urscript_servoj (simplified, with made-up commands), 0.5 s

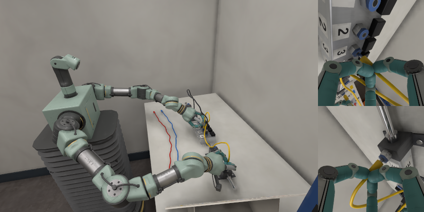R joints 63 50 -55 70 -111 44 46, 743 -369 91, 80 32 -50, -50 81 -29, 1, tips 0 -11 133, 4 2 128, -8 7 134. L joints 79 7 -81 69 -157 59 99, 743 -74 96, 74 -34 -57, 59 73 34, 2, tips 0 11 134, 4 -2 128, -9 -7 134. Torso joints 287. Base. Camera 419 -860 718, 7 87 -49, 99 -13 -9
right: servoj([1.0988, 0.8736, -0.9566, 1.2252, -1.9317, 0.7599, 0.8015])
right: rq_move(252)
right: set_thumb([0.000, -0.011, 0.133])
right: set_index([0.004, 0.002, 0.128])
right: set_middle([-0.008, 0.007, 0.134])
left: servoj([1.3790, 0.1304, -1.4141, 1.2023, -2.7402, 1.0295, 1.7273])
left: rq_move(251)
left: set_thumb([0.000, 0.011, 0.134])
left: set_index([0.004, -0.002, 0.128])
left: set_middle([-0.009, -0.007, 0.134])
set_torso([0.287])
set_base([0.000, 0.000, 0.0000])

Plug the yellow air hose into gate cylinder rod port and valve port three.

right: servoj([1.0953, 0.8740, -0.9588, 1.2245, -1.9322, 0.7606, 0.8009])
right: rq_move(255)
right: set_thumb([0.000, -0.003, 0.127])
right: set_index([-0.001, -0.001, 0.126])
right: set_middle([0.003, -0.001, 0.124])
left: servoj([1.3924, 0.1488, -1.4139, 1.2404, -2.7397, 1.0571, 1.7281])
left: rq_move(255)
left: set_thumb([0.000, 0.003, 0.128])
left: set_index([0.001, -0.001, 0.127])
left: set_middle([0.001, 0.001, 0.126])
set_base([0.000, 0.000, 0.0001])
